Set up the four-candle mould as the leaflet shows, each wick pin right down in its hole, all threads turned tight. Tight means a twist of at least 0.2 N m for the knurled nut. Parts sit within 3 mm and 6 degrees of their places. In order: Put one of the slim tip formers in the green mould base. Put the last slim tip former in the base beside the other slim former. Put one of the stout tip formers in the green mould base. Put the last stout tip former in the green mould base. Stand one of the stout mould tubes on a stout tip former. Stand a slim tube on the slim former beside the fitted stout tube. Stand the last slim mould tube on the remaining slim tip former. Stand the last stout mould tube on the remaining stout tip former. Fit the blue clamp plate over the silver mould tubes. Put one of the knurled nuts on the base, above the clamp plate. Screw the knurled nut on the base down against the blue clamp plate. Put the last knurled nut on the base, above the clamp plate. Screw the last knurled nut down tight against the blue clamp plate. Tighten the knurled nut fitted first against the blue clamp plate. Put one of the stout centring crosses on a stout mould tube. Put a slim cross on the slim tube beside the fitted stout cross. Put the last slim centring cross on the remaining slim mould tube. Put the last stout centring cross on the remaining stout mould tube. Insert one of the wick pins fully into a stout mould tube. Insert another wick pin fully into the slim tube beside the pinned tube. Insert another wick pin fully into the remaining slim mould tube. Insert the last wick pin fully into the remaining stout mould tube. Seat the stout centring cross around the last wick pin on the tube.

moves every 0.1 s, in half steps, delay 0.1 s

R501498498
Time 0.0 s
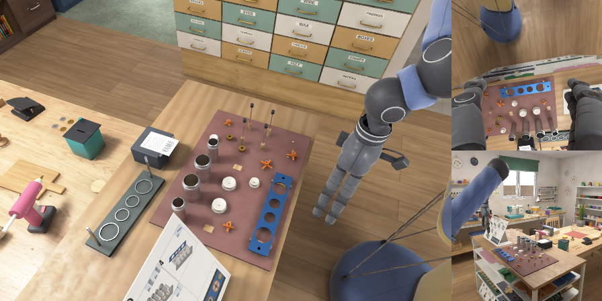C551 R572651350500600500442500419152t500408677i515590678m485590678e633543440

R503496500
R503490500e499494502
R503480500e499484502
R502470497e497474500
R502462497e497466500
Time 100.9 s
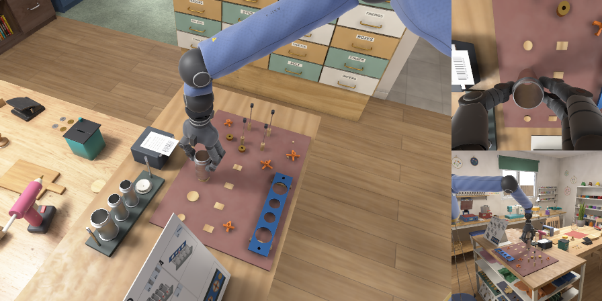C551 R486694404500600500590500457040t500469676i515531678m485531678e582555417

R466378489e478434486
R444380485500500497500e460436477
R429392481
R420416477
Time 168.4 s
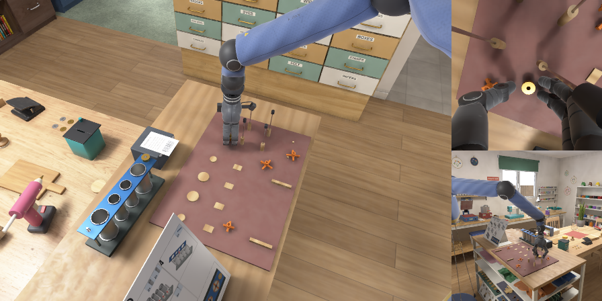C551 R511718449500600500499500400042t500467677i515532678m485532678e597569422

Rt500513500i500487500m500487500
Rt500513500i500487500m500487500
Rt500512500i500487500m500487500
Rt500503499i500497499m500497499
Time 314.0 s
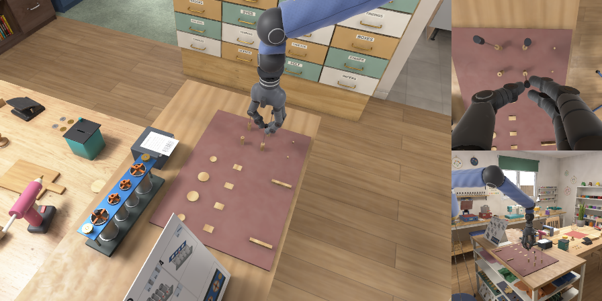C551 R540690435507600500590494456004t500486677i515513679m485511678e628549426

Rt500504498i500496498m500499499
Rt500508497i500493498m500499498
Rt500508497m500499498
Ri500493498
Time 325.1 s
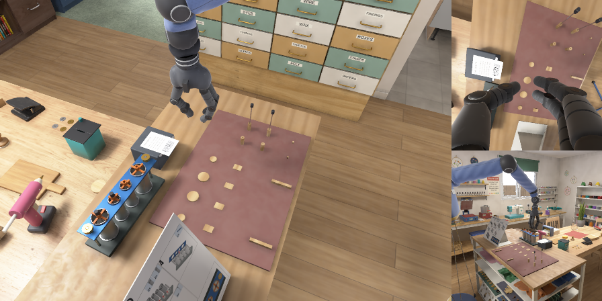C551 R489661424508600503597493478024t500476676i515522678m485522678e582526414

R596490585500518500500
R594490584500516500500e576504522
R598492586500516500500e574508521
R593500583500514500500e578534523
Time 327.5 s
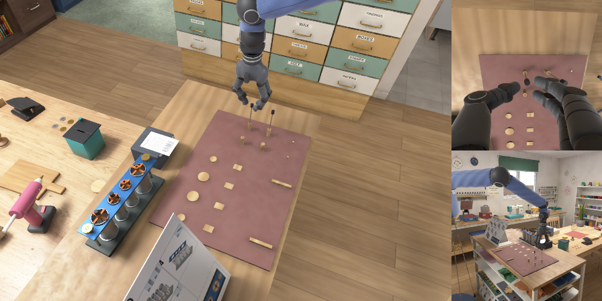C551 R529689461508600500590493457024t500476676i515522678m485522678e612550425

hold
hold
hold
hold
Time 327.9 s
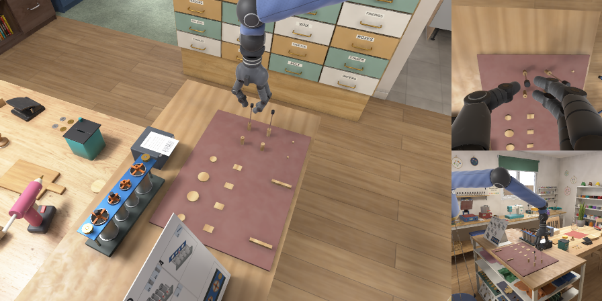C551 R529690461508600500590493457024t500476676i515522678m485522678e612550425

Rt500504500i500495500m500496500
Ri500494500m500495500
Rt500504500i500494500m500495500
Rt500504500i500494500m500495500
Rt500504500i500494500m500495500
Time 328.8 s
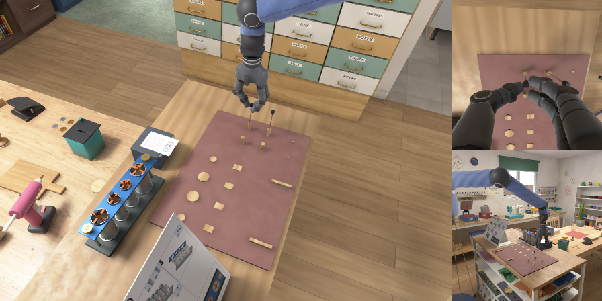C551 R529690461508600500590493457005t500484677i515512679m485511678e612550425

Rt500504498i500496498m500499499
Rt500508498i500494499m500498499
Rt500508497i500493498m500498498
Rt500506498
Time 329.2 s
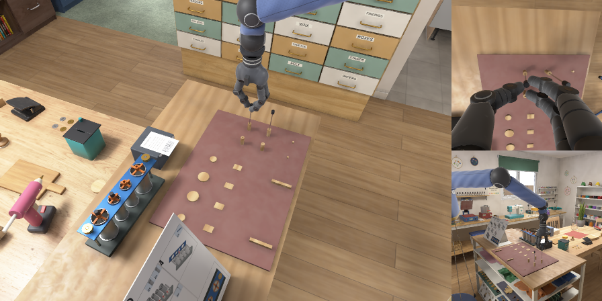C551 R529690461508600500590493457002t500486676i515511679m485508677e612550425

Ri500492497
hold
hold
R500476497
R500454497
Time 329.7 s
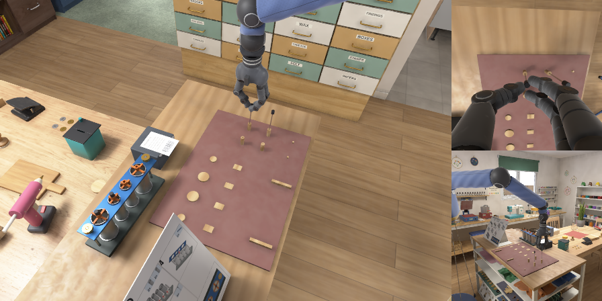C551 R529690461508600500590493457001t500486676i515511679m485507676e612550425

R501440496
R501434496
R496422495e500464497
R493414490498500499500e496458495
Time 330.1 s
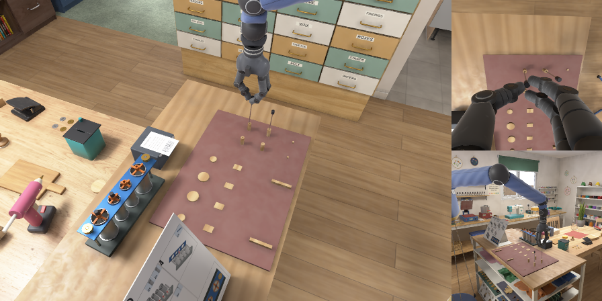C551 R529677461507600501590494457001t500486676i515511679m485507676e616542424

R477410478498496499500
R461410463498492499500
R437418445498488499500
R421432428500486497500
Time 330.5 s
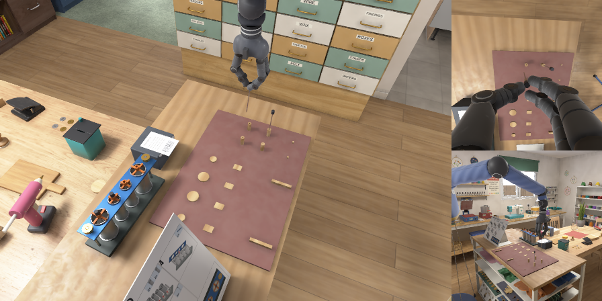C551 R523659456507600500592494460001t500486676i515511679m485507676e613533423

R409448418501484498500e422472484
R404462415501484498500e414478480
R404470415500482500500e412486476
R402474411498482499500e409490474
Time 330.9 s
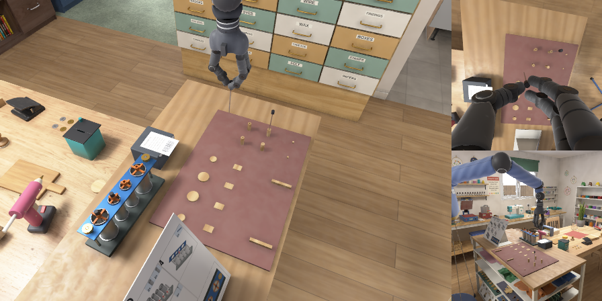C551 R504649439508600502596493471001t500486676i515511679m485507676e596527418

R405474413498482499500e409488471
R404474412500480500500e401466458
R404476412500480500500e402466451
R404472412500482500500e405478453
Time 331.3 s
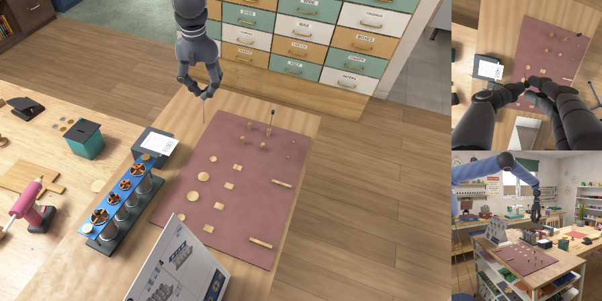C551 R483645421508600503599492485001t500486676i515511679m485507676e576520410

R404474415500482500500e409490454
R402476414500482503500e409496448
R405476413500482503500e409500444
R402472414500482500500e406498439
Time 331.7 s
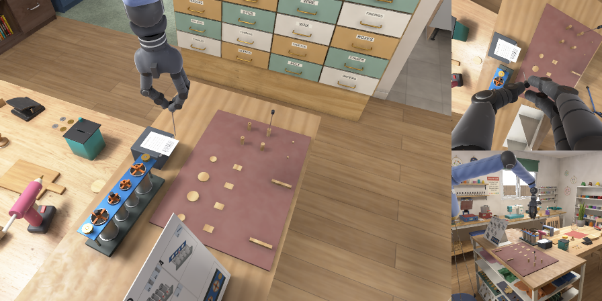C551 R462640403507600504600493498001t500486676i515511679m485507676e557517398

R402476414500484500500e402500434
R404484412502484501500
R415496420502486501500
R426510432502490501500
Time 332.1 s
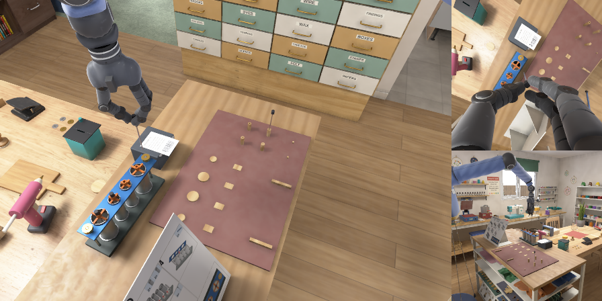C551 R440636383507600505599492512001t500486676i515511679m485507676e539517384

R449530451500492503500
R467542467499494502500
R486538485
R496530492
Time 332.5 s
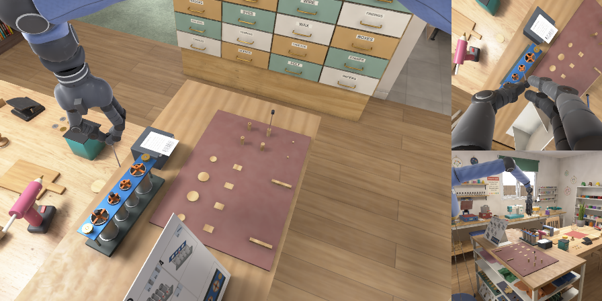C551 R432643376507600505598492516001t500486676i515511679m485507676e530523378

R500514497
R501504496502500501500
hold
hold
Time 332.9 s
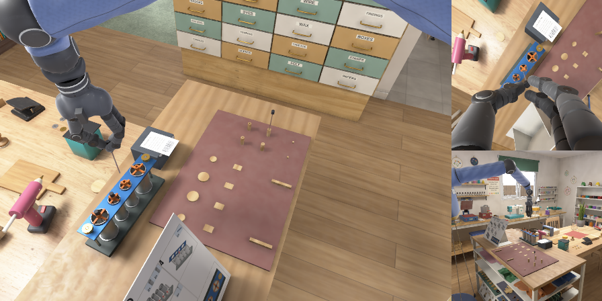C551 R431646376506600505598493516001t500486676i515511679m485507676e530524378

hold
R498512499
R498528499503500500500
R500536497504500498500
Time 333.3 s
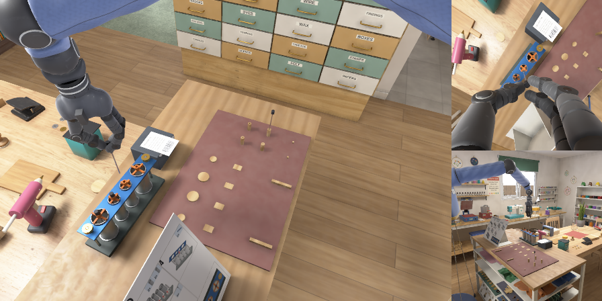C551 R431648376506600505598493516001t500486676i515511679m485507676e529526378

R500536497504500498500
R500528497
R501518496
R501506496
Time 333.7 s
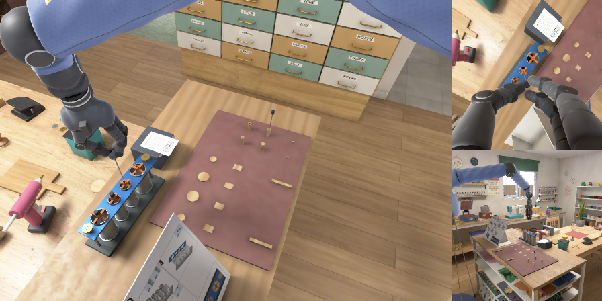C551 R431656376508599507598491516001t500486676i515511679m485507676e527530377

R501502496
hold
hold
hold
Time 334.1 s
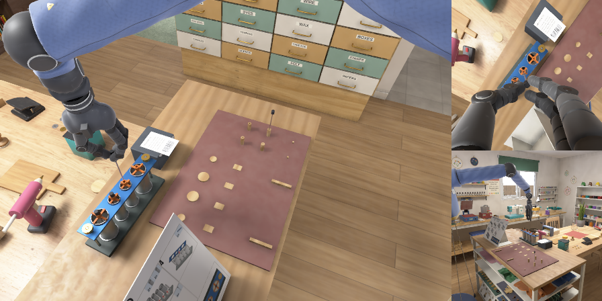C551 R431657376507599508598492516001t500486676i515511679m485507676e527531377

hold
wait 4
R502506497
R502516497
R502522497
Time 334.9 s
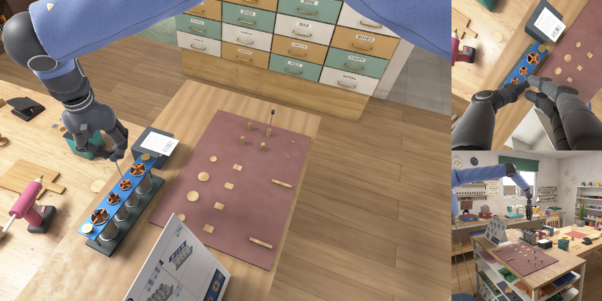C551 R431658376507599508598491516001t500486676i515511679m485507676e527532377

R500522497
R500532497
R501546496
R502566497
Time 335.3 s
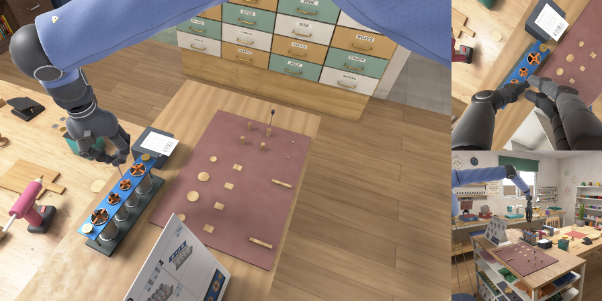C551 R431664376508599507598491516001t500486676i515511679m485507676e526537377

R501576498
R501576498
R501568496
R501548496e485536486
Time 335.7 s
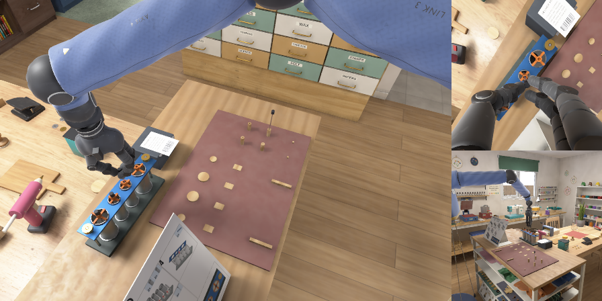C551 R431681376508599507598491516001t500486676i515511679m485507676e523548376

R501530496
R501518496
R502516497
R500506497
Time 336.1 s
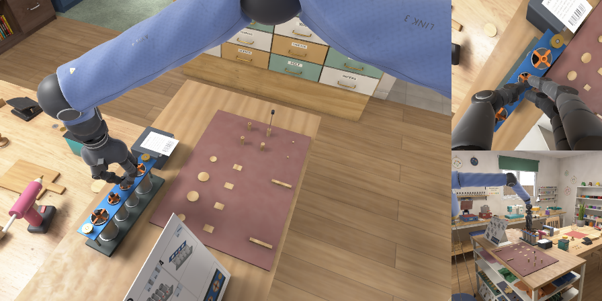C551 R431688376508599508598491516001t500486676i515511679m485507676e522551375

hold
R501498496
hold
hold
R500492497t500503499i500494498
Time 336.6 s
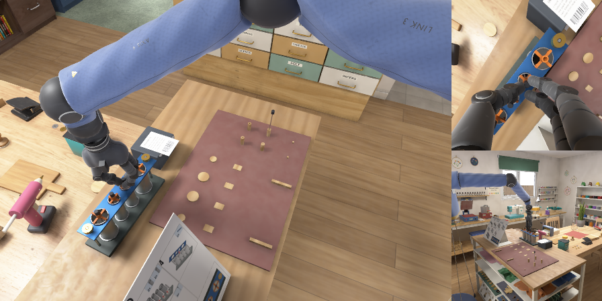C551 R431689376507599508598491516001t500486676i515511679m485507676e522551375

Rt500501499i500498499
Rt500499500i500501500m500501500
Rt500498500i500502500m500503500
Rt500497500i500503500m500504500
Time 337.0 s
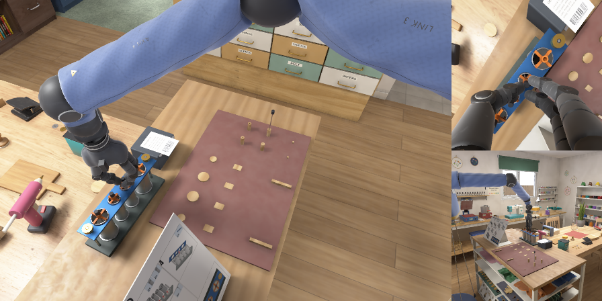C551 R431688376507599508598492516003t500484676i515513679m485507676e522551375

Rt500496500i500504500m500505500
Rt500494500i500508499m500510501
Rt500496500m500509501
Rm500507502
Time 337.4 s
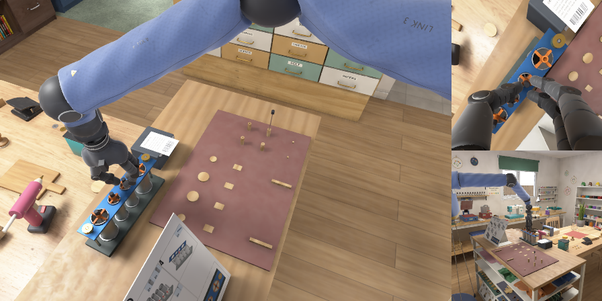C551 R431688376507599508598492516015t500479677i515518678m485515677e522551375

Rm500504501
hold
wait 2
R502498497
R502502497
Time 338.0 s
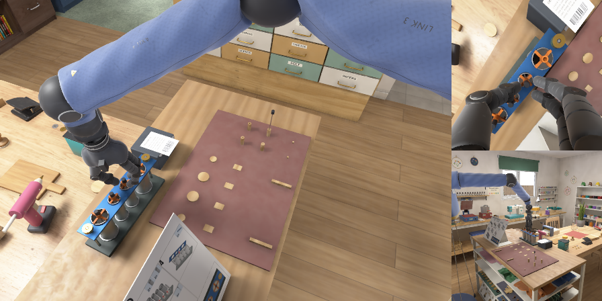C551 R431688376507599508598491516020t500478676i515521678m485520678e522551375

R501502496
hold
hold
hold
R502480497t500498500i500501500m500502500
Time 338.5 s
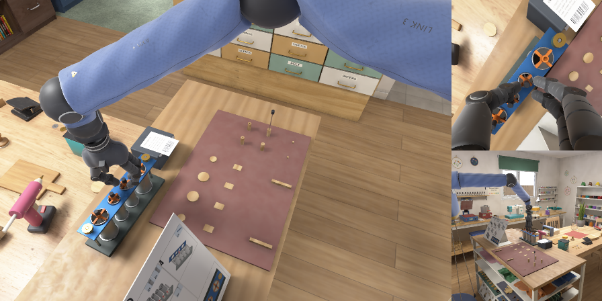C551 R431689376507599508598491516020t500478676i515521678m485520678e522551375

R504458498
R510434503
R520420510500502500500
R540422523500506500500
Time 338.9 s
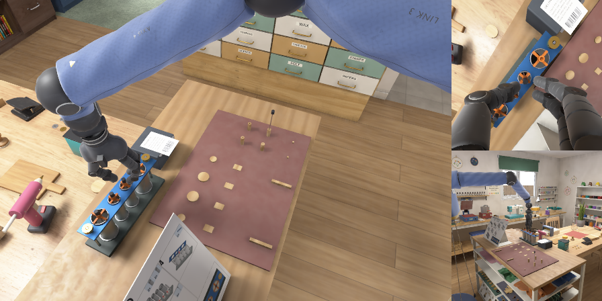C551 R432679377507599508598492516023t500476677i515522678m485522678e526543379

R559430535498510499500
R581446551498512499500
R597460561498514499500
R605474567498516499500e586478565
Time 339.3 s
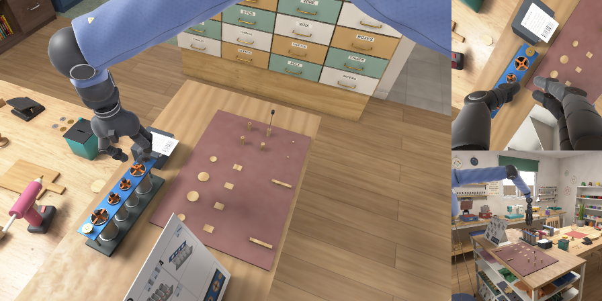C551 R446666386507599507599492508024t500476677i515522678m485522678e542533393

R606484565498516499500
R605490564498516499500
R608492566498516499500
R609492568498518499500
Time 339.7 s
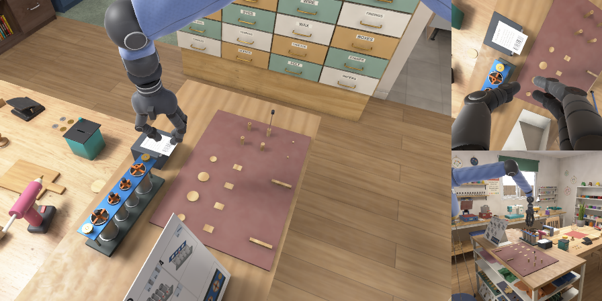C551 R469663401507600506600493497024t500476677i515522678m485522678e564530406

R609492568498518499500e596496545
R606492565498518499500
R608490566498518499500
R606492565498518499500
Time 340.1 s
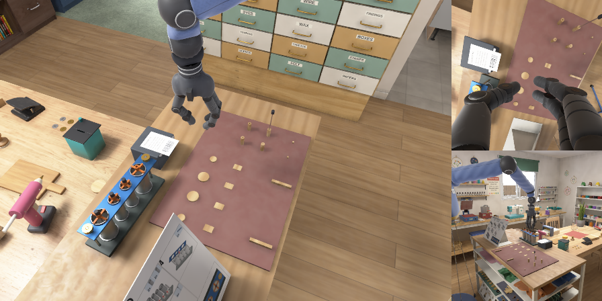C551 R492662416508600503598493484024t500476677i515522678m485522678e587529416

R605492567500516500500e597502528
R605492567500516500500e594500521
R608490566500516500500e597502518
R608490566500516500500e596508515
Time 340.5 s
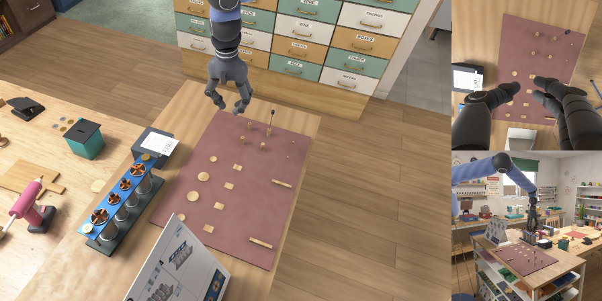C551 R514661431507600502596493472024t500476677i515522678m485522678e609528421

R606492565500516500500e592508512
R606502565498514499500
R597510558500512500500
R579528547501510498500
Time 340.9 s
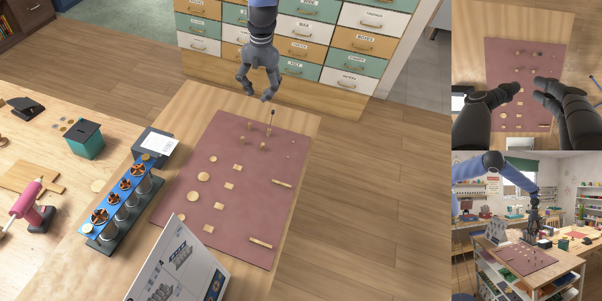C551 R536661446507600500592494462024t500476677i515522678m485522678e630530423

R557544533501508498500
R531556519501506498500
R514560508e501554508
R504548501e500550507
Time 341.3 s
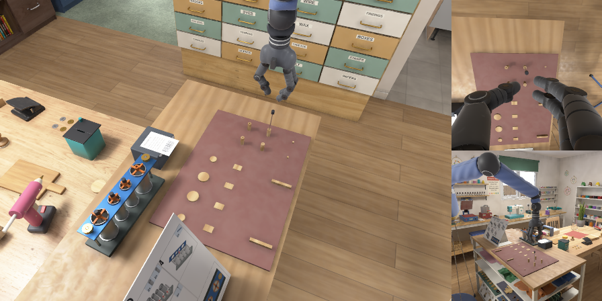C551 R547671453508600500590493457024t500476677i515522678m485522678e634538425

R504532498
R501512496
hold
R501498496
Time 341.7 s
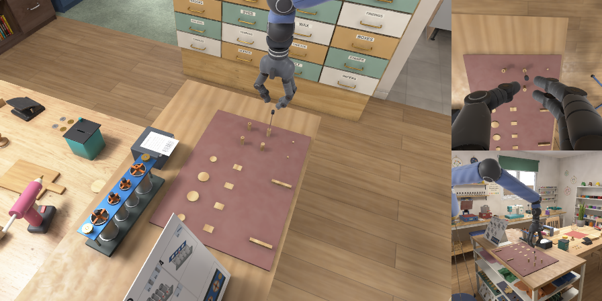C551 R548678453508600500590493457024t500476677i515522678m485522678e634542425

hold
hold
hold
hold
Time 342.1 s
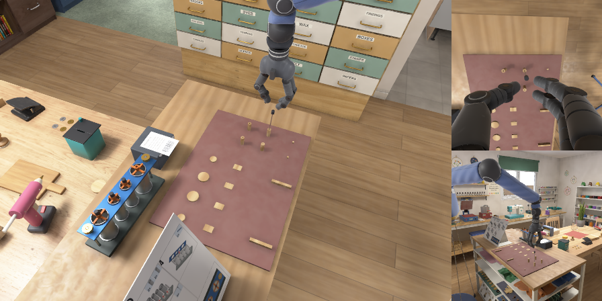C551 R548678453508600500590493457024t500476677i515522678m485522678e634542425

R502512494
R502528491
R500542493
R500544497
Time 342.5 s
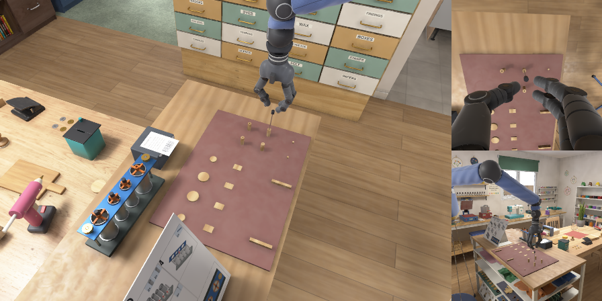C551 R548683452508600500590493457024t500476677i515522678m485522678e633545426

R501536496
R501520496
hold
R500498497
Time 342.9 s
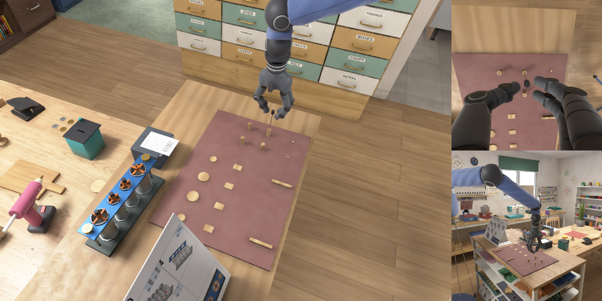C551 R548690452508600500590493457024t500476677i515522678m485522678e632548426

hold
hold
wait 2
Rt500505500i500495500m500496500
hold
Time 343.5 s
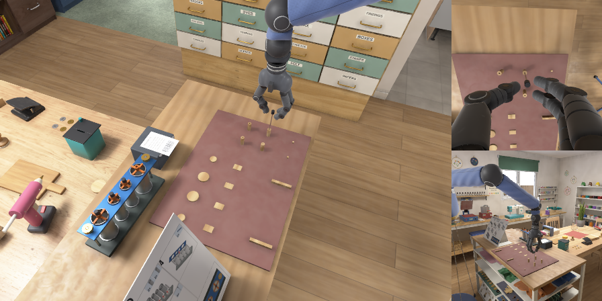C551 R548689453508600500590493457022t500477677i515521678m485522678e632548426

Rt500505500i500495500m500496500
Rt500505500i500495500m500495500
Rt500505500i500495500
Rt500505500i500495500m500495500
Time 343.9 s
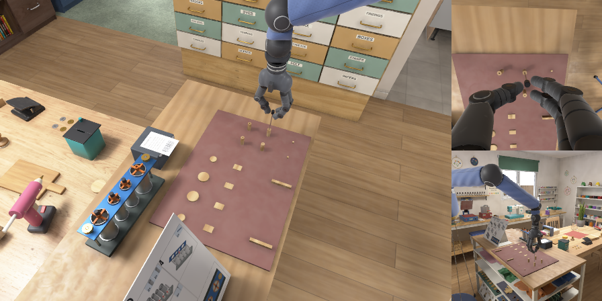C551 R548689452508600500590493457009t500484677i515515678m485516678e632548426

Rt500505500i500495500m500495500
Rt500499500i500499500m500495500
Rt500499500i500500499m500495500
R501498496m500495500
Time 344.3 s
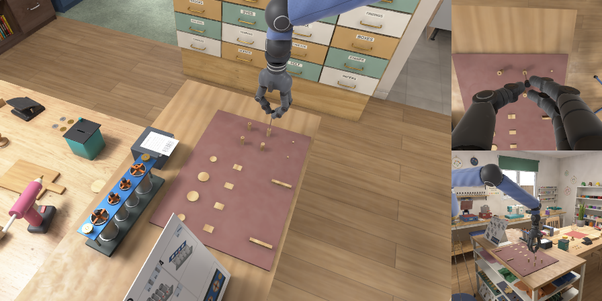C551 R548689452508600500590493457004t500485677i515514678m485510678e632548426

Rt500504499i500497499m500500499
Rt500506498i500495499m500499499
Rt500504498i500496499m500501499
Rt500503499
